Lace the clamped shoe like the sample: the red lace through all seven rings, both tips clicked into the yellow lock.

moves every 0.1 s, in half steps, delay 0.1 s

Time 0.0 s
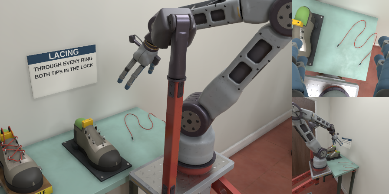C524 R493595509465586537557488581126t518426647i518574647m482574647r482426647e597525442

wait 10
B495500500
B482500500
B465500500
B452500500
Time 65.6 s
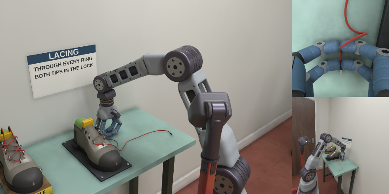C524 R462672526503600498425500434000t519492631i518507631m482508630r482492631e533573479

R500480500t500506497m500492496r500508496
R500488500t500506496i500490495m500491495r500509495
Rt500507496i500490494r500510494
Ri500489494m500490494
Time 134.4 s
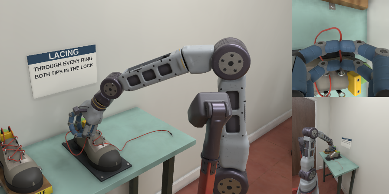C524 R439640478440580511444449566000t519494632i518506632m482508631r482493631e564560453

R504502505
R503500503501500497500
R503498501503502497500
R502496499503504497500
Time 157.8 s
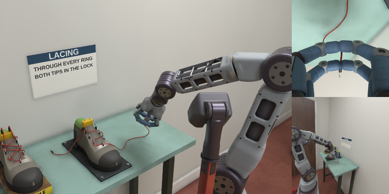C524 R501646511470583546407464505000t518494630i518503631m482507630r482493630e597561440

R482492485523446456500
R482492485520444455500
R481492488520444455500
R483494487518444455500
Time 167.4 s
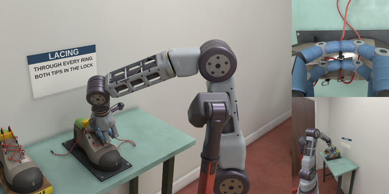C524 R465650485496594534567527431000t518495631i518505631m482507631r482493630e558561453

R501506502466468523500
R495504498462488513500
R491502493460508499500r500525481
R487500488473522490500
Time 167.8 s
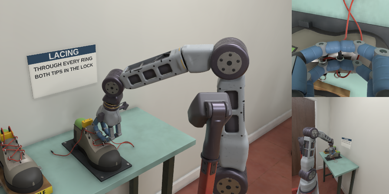C524 R464651484480598508573520435000t518495631i518505631m482506631r482493631e561560455

R488498489497528486500
R489496487529526486500
R490494484548520487500r500524480
R488488483540510492500
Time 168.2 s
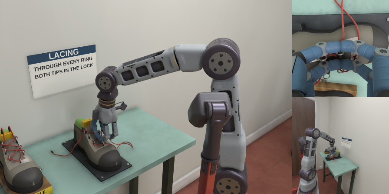C524 R462650482489598514562518424000t518495631i518505631m482506632r482493632e557561454

R488484485521500499500r500525479
R490482484499496504500
R490484482489496506500
R494490489489498504500i500474479
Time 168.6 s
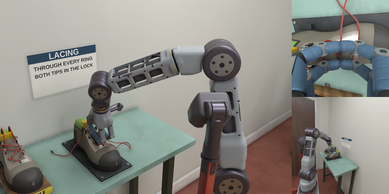C524 R460647479490596525562526426000t518495631i518505631m482506632r482493632e557561453

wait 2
Rt501513490i500479484m500480484r500521484
Rt501509493i500485489m500485489r500515489
Rt500504496i500491494m500491494r500509494
R495488498499500503500t500501498i500496497m500496497r500504497
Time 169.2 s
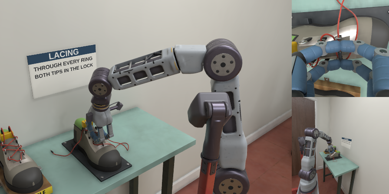C524 R460646478488597522562524425000t519495631i518505631m482506632r482493632e557561453

R485470495494504508500t500501498i500497497
R471444491491508516500t500501499i500498498
R462424488486510522500
R453406487484512527500t500501499
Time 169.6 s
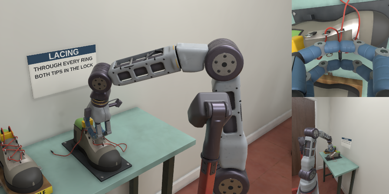C524 R456638477482597518557525422000t519493630i518506631m482506631r482493631e559560453

R448396484481514530500
R445392483480514533500
R445390483480514533500
R445390483480514533500
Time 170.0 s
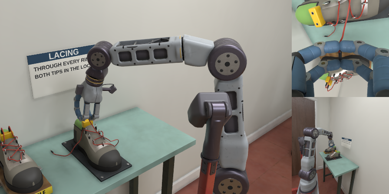C524 R445617473463593508544525414000t519493630i518506631m482506631r482493631e561560453

R443392482482514532500
R443392482482514532500
R443392482480514533500
R445392483480516533500
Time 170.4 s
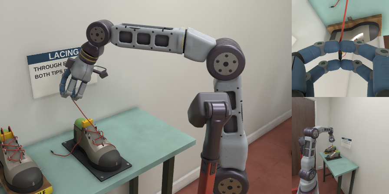C524 R433594470444583501530521407000t519493630i518506631m482506631r482493631e559561454

R445394483480516533500
R450402484483512529500
R457416486486510526500
R466436489488508519500
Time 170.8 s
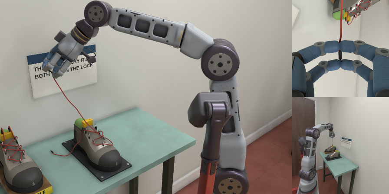C524 R422573466428569497517514402000t519493630i518506631m482506631r482493631e554561454

R476454492490506514500
R488488496493508505500
R498526501492514496500t500501499
R508564504490522484500
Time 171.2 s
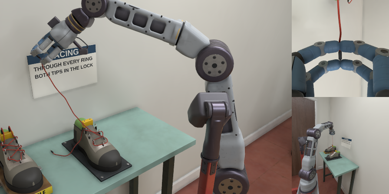C524 R417567465423564498510508401000t519493630i518506631m482506631r482493631e552562454

R512590504485530476500i500498498
R514610504483536470500
R515622507480540467500
R515628507479540465500
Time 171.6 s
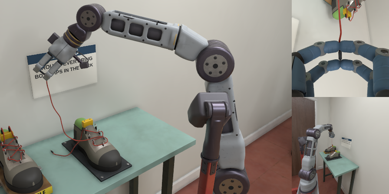C524 R420586466436576505489497401000t519493630i518506630m482506631r482493631e551562453

R516630509479542465500
R517630507481542464500
R517630505481542464500
R518628496479542465500
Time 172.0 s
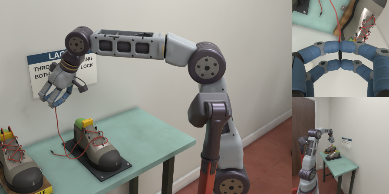C524 R424613468459591509459490409000t519493630i518506630m482506631r482493631e542565454

R518626485479542465500
R519624470480540467500
R519620457482538468500
R520616448483534470500
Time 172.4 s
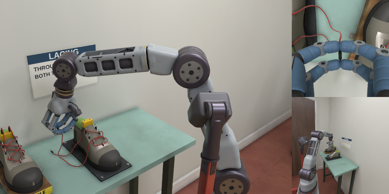C524 R428639464483599503432491427000t519493630i518506630m482506631r482493631e531569454

R514612449482534472500
R500598475486528477500
R481576513490518484500
R469554543
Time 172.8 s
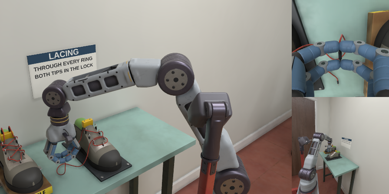C524 R430660456501600495417498444000t519493630i518506630m482506631r482493631e520576454

R462538556497502499500
R462528556
R462526556500500500500
R468522547
